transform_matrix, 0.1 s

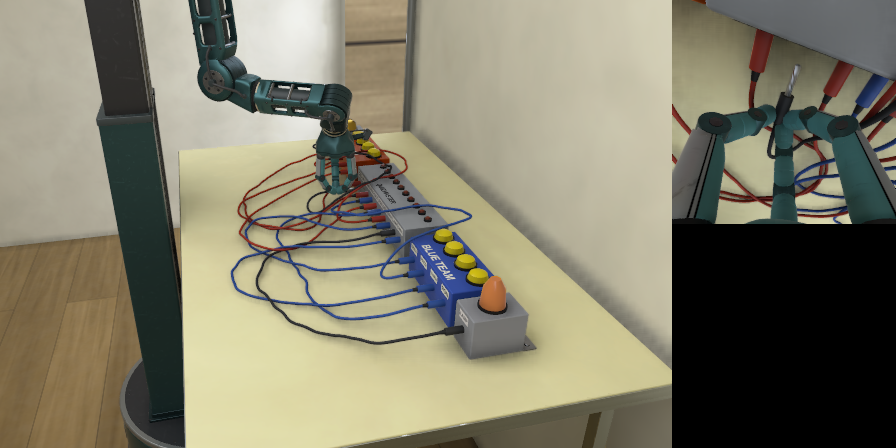R 332 -73 826, 1 -1 -100, -20 -98 0, 5, tips 0 -17 152, 7 4 149, -6 3 149. Base. Camera 9 -1398 1417, 21 87 -45, 97 -24 -1
matrix: 0.979 -0.204 0.014 0.332 -0.204 -0.979 -0.006 -0.073 0.014 0.003 -1.000 0.826; gripper: 0.005; thumb: 0.000 -0.017 0.152; index: 0.007 0.004 0.149; middle: -0.006 0.003 0.149
base: 0.000 0.000 0.000

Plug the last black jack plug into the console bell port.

matrix: 0.978 -0.209 0.017 0.339 -0.209 -0.978 0.000 -0.074 0.016 -0.003 -1.000 0.826; gripper: 0.025; thumb: 0.000 0.013 0.133; index: -0.020 -0.012 0.125; middle: 0.023 -0.014 0.123
